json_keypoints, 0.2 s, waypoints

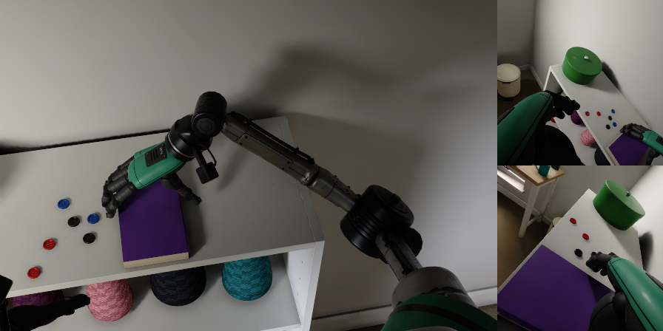R 580 -248 29, -4 6 -100, 72 70 2, 96, tips 15 -28 113, 21 122 114, 4 122 115, -13 123 112, -29 119 90. L 481 69 287, 13 -81 -57, -89 -35 29, 96, tips 15 12 123, 21 -106 124, 4 -106 125, -13 -107 122, -28 -104 102. Camera 33 301 1104, 34 -52 -78, -83 -56 1
{"right": {"points": [584.6, -255.3, 148.7, 538.9, -288.4, 27.9, 621.9, -207.3, 30.1], "thumb": [15.4, -27.8, 113.5], "index": [20.9, 121.5, 114.0], "middle": [3.8, 121.8, 115.2], "ring": [-12.6, 122.6, 111.6], "little": [-29.0, 118.6, 90.4]}, "left": {"points": [464.8, 166.5, 355.6, 428.8, 49.1, 303.6, 532.3, 89.5, 270.3], "thumb": [15.0, 12.0, 123.1], "index": [21.1, -105.6, 124.2], "middle": [4.0, -106.2, 125.3], "ring": [-12.6, -106.9, 121.5], "little": [-28.1, -104.4, 102.2]}}

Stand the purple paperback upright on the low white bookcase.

{"right": {"points": [583.5, -251.5, 138.0, 536.6, -284.5, 17.7, 619.4, -203.3, 19.0], "thumb": [15.2, -27.9, 113.5], "index": [21.0, 121.7, 114.1], "middle": [3.8, 121.2, 115.6], "ring": [-12.6, 123.0, 111.0]}, "left": {"points": [463.9, 166.2, 356.2, 427.9, 48.9, 304.2, 531.4, 89.2, 270.9]}}
